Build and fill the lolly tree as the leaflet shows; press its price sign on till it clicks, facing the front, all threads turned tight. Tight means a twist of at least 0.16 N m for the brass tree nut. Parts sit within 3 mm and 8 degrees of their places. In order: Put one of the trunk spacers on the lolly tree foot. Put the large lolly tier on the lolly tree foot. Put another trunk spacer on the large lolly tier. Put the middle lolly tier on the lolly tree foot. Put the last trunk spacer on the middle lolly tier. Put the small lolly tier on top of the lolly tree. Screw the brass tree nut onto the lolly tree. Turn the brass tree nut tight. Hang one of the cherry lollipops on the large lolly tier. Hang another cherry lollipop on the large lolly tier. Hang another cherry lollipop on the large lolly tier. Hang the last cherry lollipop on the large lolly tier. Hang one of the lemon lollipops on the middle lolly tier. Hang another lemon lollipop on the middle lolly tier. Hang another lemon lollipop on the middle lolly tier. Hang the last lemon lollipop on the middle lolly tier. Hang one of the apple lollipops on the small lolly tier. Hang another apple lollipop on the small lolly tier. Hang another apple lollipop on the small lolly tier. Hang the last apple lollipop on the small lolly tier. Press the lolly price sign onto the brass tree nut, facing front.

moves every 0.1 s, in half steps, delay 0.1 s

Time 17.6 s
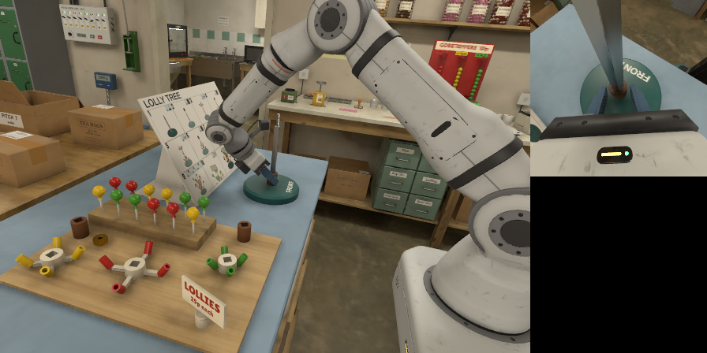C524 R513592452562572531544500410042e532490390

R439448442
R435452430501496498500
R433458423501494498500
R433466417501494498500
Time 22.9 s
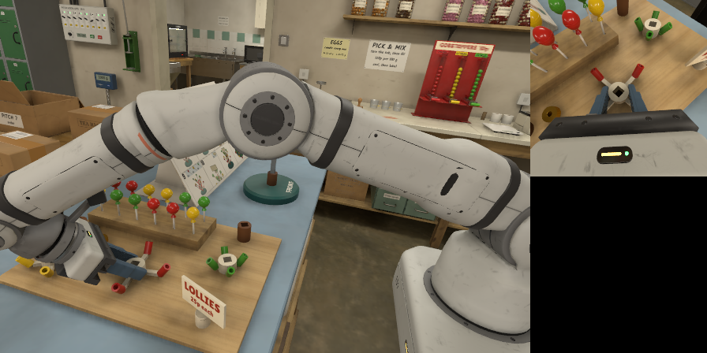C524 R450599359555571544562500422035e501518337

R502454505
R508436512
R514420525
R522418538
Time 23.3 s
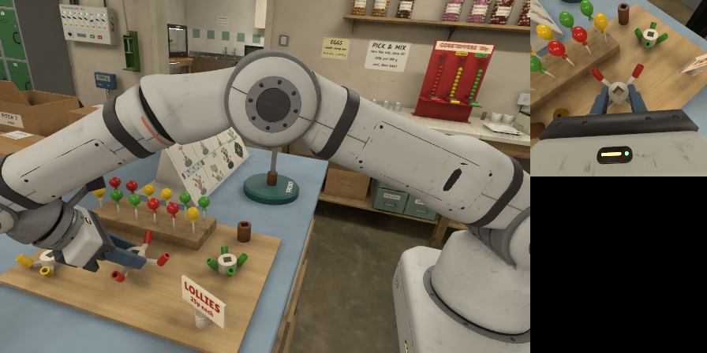C524 R451590361555571544562500422035e504510338

R531422553
R538428564
R542436570501502498500
R543442572
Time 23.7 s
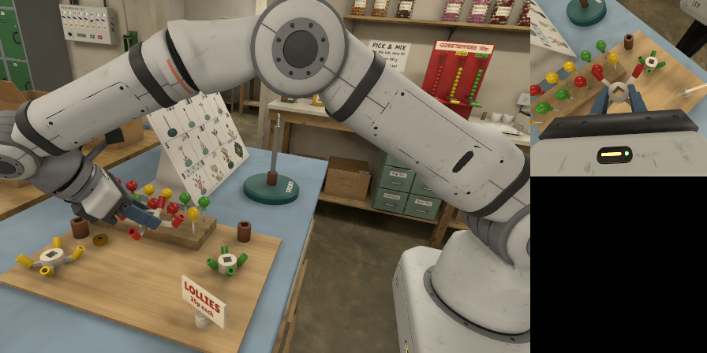C524 R457575371555571544562500422035e512496344

R544448575500502500500
R545450577502502501500
R547452580
R547456580500502500500
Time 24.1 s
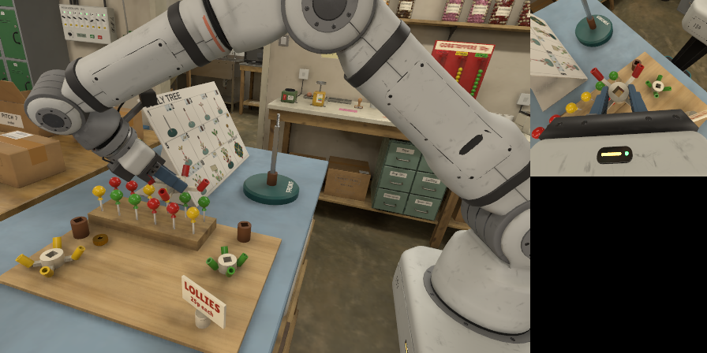C524 R467565386556571543561500421035e520486352

R547458580
R548460582
R546460582501502498500
R545462584
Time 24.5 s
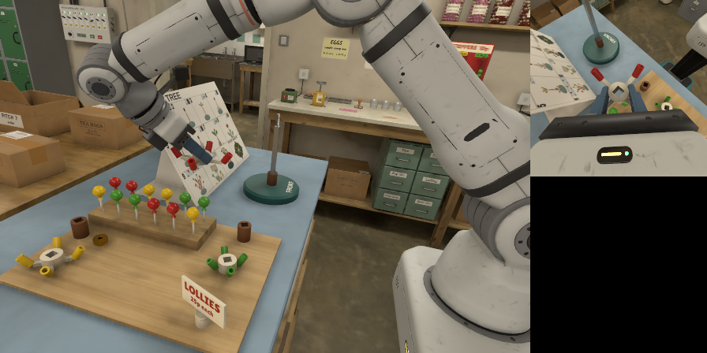C524 R476556403556571542560500420035e527479359

R547462584
R546462586502502501500
R544462585
R543464585
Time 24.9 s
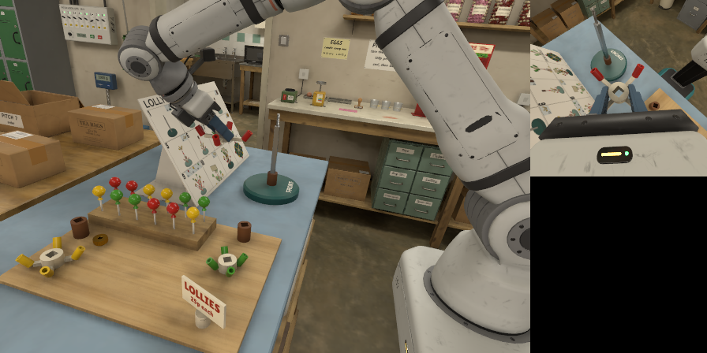C524 R485549419557571542559500419035e534475366

R541462584
R540462581500502500500
R534466573
R529470565
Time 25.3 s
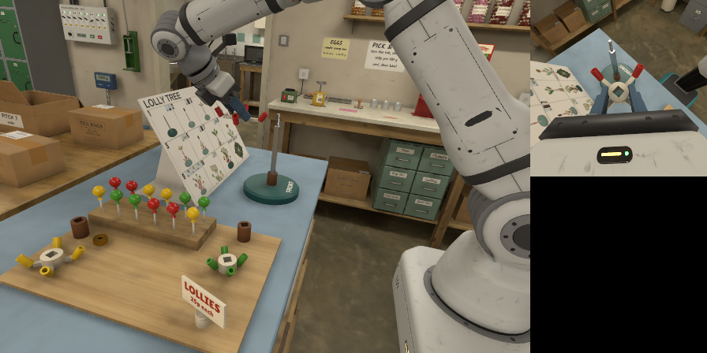C524 R493542436557571541558500419035e539474372

R525474552
R523478541
R517486528
R509492516
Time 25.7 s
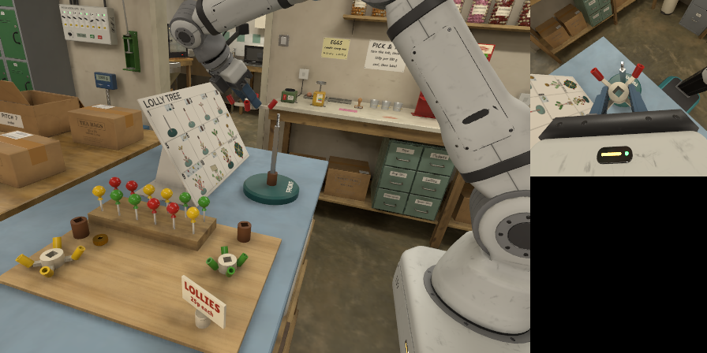C524 R498537446557571541558500418035e541473375

R503496508
hold
hold
hold
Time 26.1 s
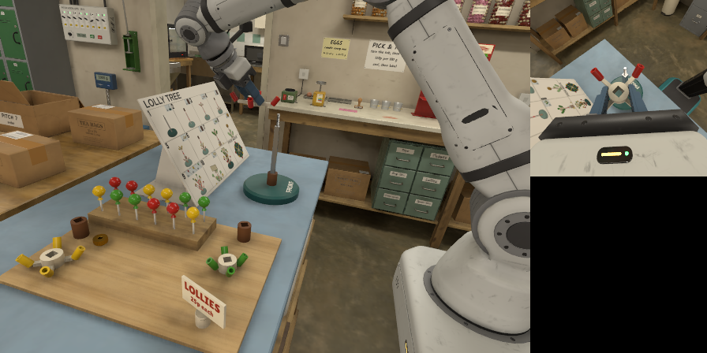C524 R499537447557571541558500419035e542473376

hold
R519502507
R539504515
R565508525
R577510529501500503500
R565518525
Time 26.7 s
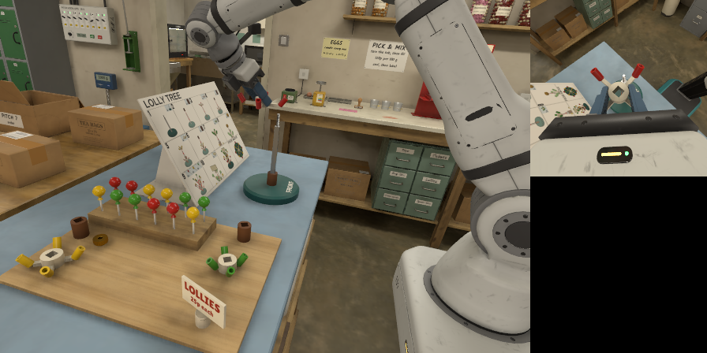C524 R508538451557571541558500419035e548469376

R545524517
R520536510
R505544504
R500548500
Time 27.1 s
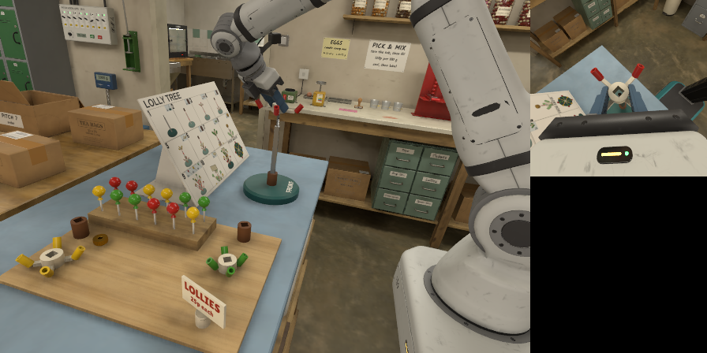C524 R516544454557571541558501419035e550468377

R499544497
R501532498
R500518500
hold
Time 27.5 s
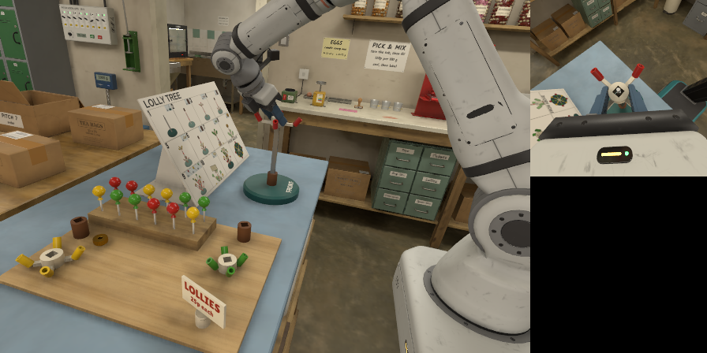C524 R516551454557571541558501419035e548470378

R500502500
hold
hold
R500510500
R500524500
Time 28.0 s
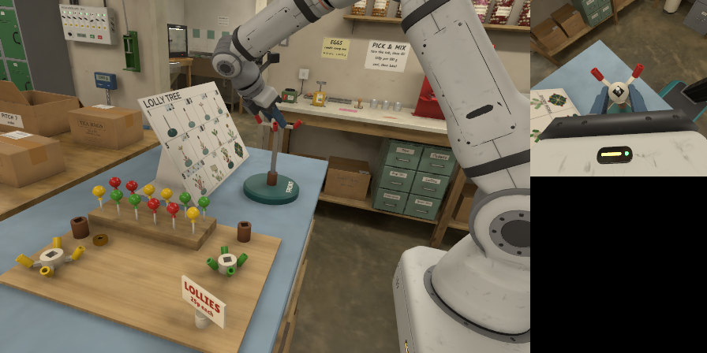C524 R516552454557571541558501419035e548470379

R500548500
R500566500
R500578500
R500582500
